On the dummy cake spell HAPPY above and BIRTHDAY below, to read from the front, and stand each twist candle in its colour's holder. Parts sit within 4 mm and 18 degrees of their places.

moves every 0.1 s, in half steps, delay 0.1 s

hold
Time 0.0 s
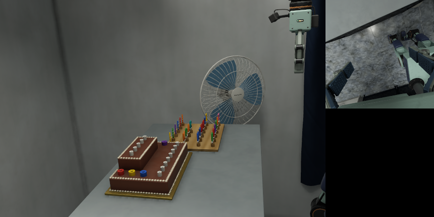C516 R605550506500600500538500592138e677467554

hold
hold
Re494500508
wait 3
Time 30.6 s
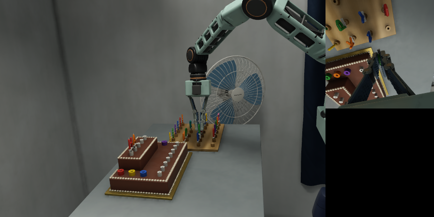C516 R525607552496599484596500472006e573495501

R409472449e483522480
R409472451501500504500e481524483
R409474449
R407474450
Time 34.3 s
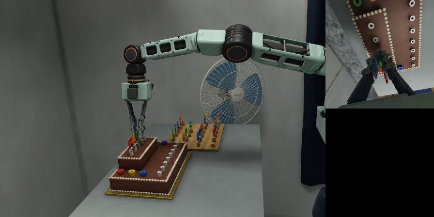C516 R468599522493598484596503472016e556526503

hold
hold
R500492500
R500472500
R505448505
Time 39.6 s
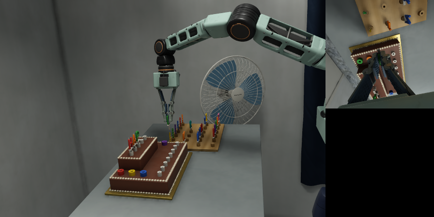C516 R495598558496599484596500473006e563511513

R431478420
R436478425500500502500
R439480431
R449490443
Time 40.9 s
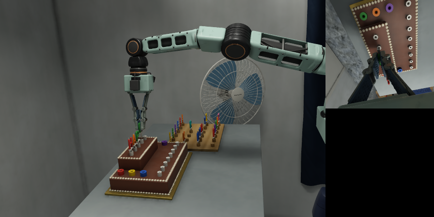C516 R471594531494598484596502472006e557525510

R500510500
R500510500
R500510500
R500512500
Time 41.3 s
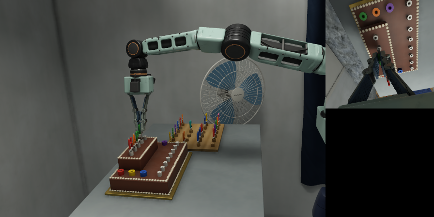C516 R471596531494598484596501472006e557526509

R500512500
R500512500
R500512500
R500514500
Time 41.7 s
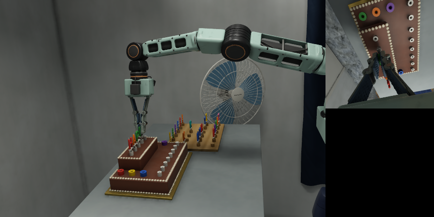C516 R470598530494598484596502472006e556526509

R500512500
hold
hold
R498502500
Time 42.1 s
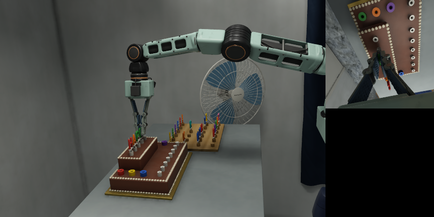C516 R471599530493598484596502472006e556526509

hold
hold
hold
R500500500
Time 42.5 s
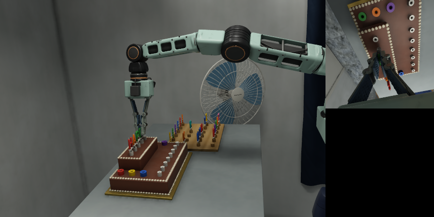C516 R470599530494599484596501472006e556527509

hold
hold
hold
R500500500500500500518
hold
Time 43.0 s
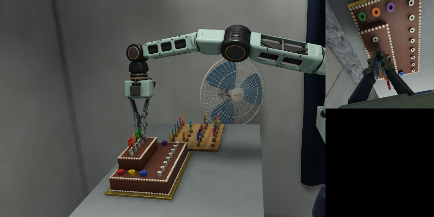C516 R470599530494599484596501472006e556526509

hold
hold
hold
hold
R500494500
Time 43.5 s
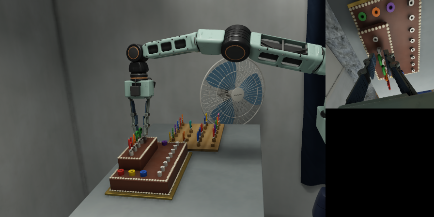C516 R470599530494599484596501472024e556526509

R500472500
R505448505
R515426520
R530424536
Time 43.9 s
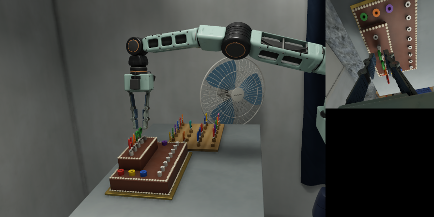C516 R471591531494599484596502472024e557524510

R550450559502498500500
R565486577
R570510582502500498500
R568522585
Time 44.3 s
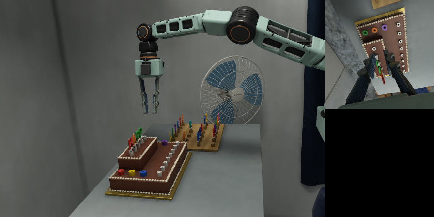C516 R485584547494599485596502472024e564510512

R568528583504500497500e514480512
R567530581e510486515
R565528579
R568528585504500497500
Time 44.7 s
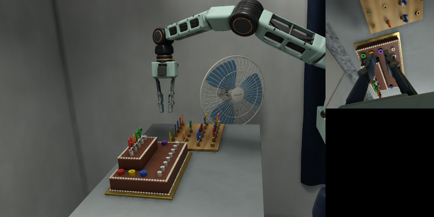C516 R497589563495599486596501472024e566507514

R568528585
R568528583
R567528581
R567528581504500497500
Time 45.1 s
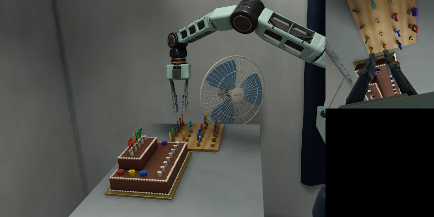C516 R514596583496599487596501472024e570506524

R565528581
R568530583e509516543
R567530581502500500500
R567530581
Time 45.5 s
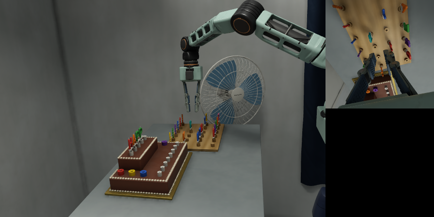C516 R527601599497599489596500473024e571508532

R558528572502500500500
R548528559504500497500
R530526538
R520524521
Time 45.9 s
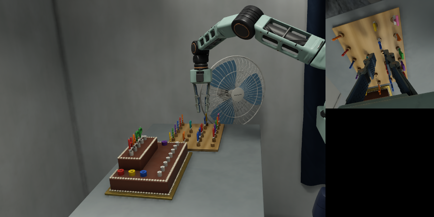C516 R539608613498599490596500473024e574512542

R507514509
hold
hold
hold
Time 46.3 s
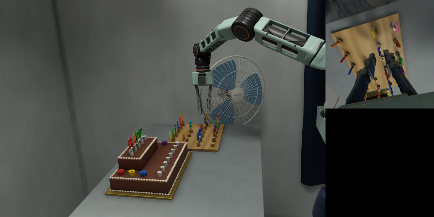C516 R541610615498600490596499473024e575514544

R500526500
R500552502
R500554502498500500500
R498534500
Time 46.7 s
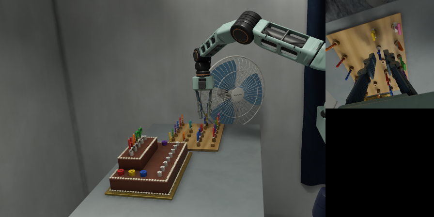C516 R541617615498599490596499473024e574516545

R500520500
R500510500
R500504500
hold
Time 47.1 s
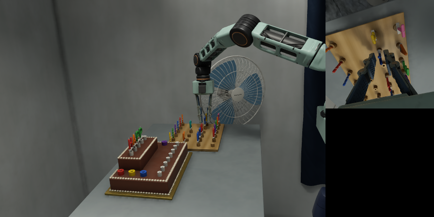C516 R541621615498599490596499473024e573519546

hold
R500500500500500500476
hold
hold
hold
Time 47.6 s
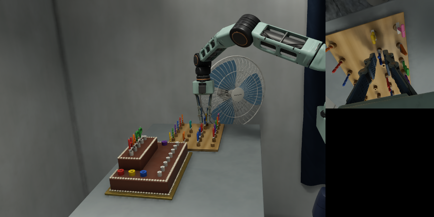C516 R541621615498599490596499473011e573519546

hold
hold
R500496500
R500480500
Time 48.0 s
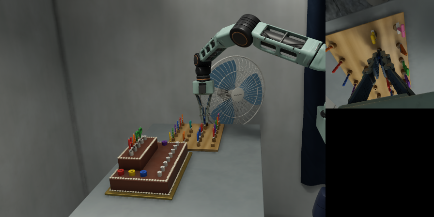C516 R541621615498599490596499473006e573519546

R497462496
R480450475e495474470
R458452452e487474455
R441462434e484476448
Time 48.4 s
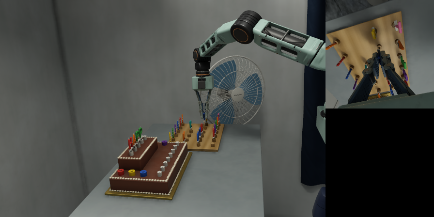C516 R538613612497599490596500472006e573514541

R436472427500500500500e481482446
R434478425
R433478423
R434478425
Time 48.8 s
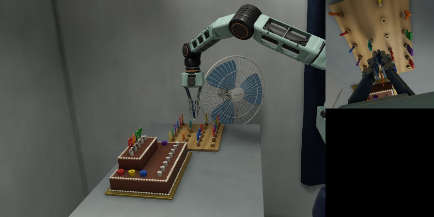C516 R525607598497599490596500472006e570511532

R434476425
R431478424
R431478422
R433478423500500502500
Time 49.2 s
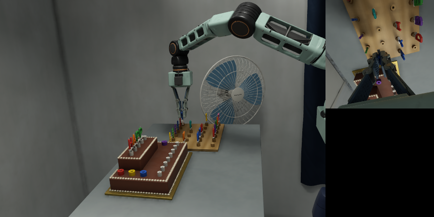C516 R509602579497599490596500473006e566510520

R434478425
R433478423
R431478422e483520468
R434478425e482526475
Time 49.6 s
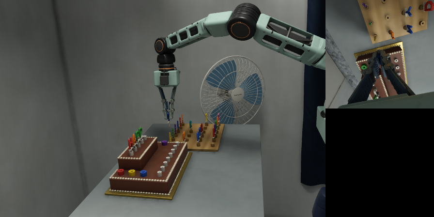C516 R496597564496600491596501472006e564511515

R434478425
R439480431498500502500
R443484436
R453492449
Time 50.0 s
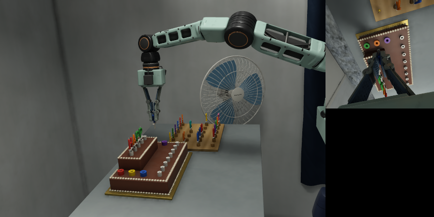C516 R481592548496600491596501472006e560517511

R463502459
R478512477
R491518491
R498512498
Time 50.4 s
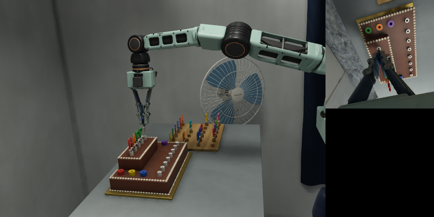C516 R473593539496599491596501472006e557524512

R500506500
hold
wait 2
R500502502
R500506502
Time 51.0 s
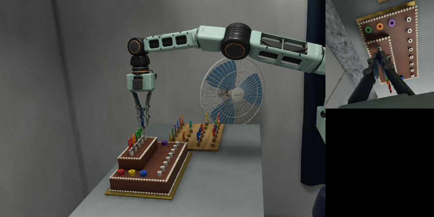C516 R473594539496599490596502472006e557525511

R500510500
R500512500
R500512500502500500500
R500512500
